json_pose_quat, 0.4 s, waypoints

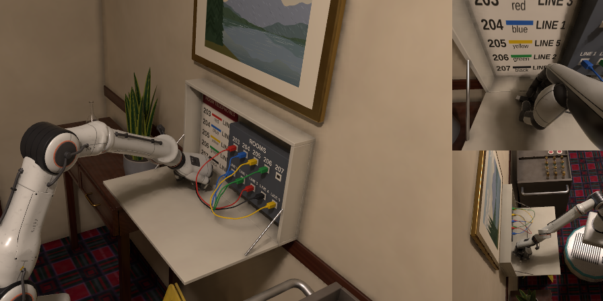R 604 531 3, 0 55 -84, 100 0 0, 4, tips 24 47 155, 26 82 157, 9 62 105, -14 57 94, -30 55 85. Base. Camera 298 -845 821, 27 86 -44, 96 -26 7
{"arm": {"position": [0.604, 0.531, 0.003], "rotation": [0.200, -0.679, -0.677, -0.202], "gripper": 0.004, "thumb": [0.024, 0.047, 0.155], "index": [0.026, 0.082, 0.157], "middle": [0.009, 0.062, 0.105], "ring": [-0.014, 0.057, 0.094], "little": [-0.030, 0.055, 0.085]}, "base": [0.000, 0.000, 0.000]}

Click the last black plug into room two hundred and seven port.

{"arm": {"position": [0.600, 0.529, 0.014], "rotation": [0.201, -0.681, -0.676, -0.198], "gripper": 0.001, "thumb": [0.025, 0.057, 0.151], "index": [0.028, 0.071, 0.152], "middle": [0.009, 0.062, 0.102], "ring": [-0.014, 0.057, 0.090], "little": [-0.030, 0.056, 0.082]}}
